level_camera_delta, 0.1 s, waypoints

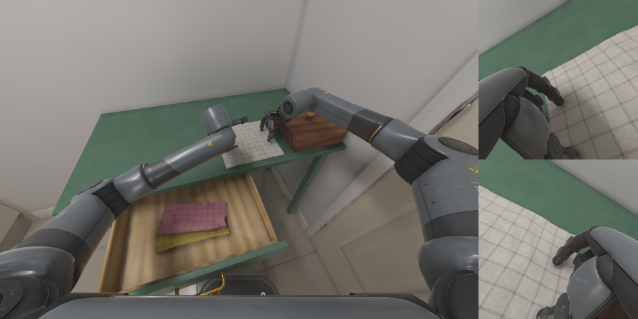R 123 464 564, -13 99 -7, -19 4 98, 41, tips 16 7 123, 27 85 125, 6 44 75, -13 40 67. L -69 467 503, 14 99 3, 42 -3 -91, 40, tips 17 -8 124, 27 -85 125, 6 -44 75, -13 -40 67. Base. Head 0 49. Camera 1285, 0 75 66, 100 0 0

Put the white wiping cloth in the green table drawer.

R500504499500500500499t500500500i500500500m500500500r500500500 L501504500500500500499t500500500i500500500m500500500r500500500 B500500500 E500500
